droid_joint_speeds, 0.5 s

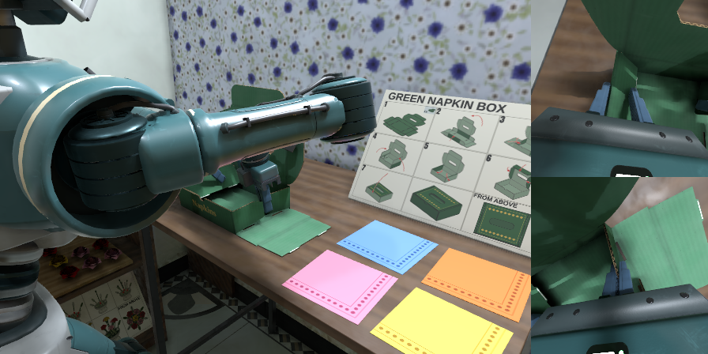R joints 96 22 -107 102 79 -76 99, 459 -62 27, 21 -6 -98, -28 -96 -1, 2. L joints 82 40 -97 128 35 -87 88, 456 119 59, 67 3 -74, -5 -100 -9, 34. Torso joints 330. Base. Camera -129 -625 421, 67 64 -37, 69 -72 -1

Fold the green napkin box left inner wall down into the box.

[0.00, 0.00, 0.00, 0.00, 0.00, 0.00, 0.00, 1.00, 0.04, 0.00, -0.05, 0.01, 0.00, 0.02, 0.04, 1.00, 0.000, 0.000, 0.000, 0.000]
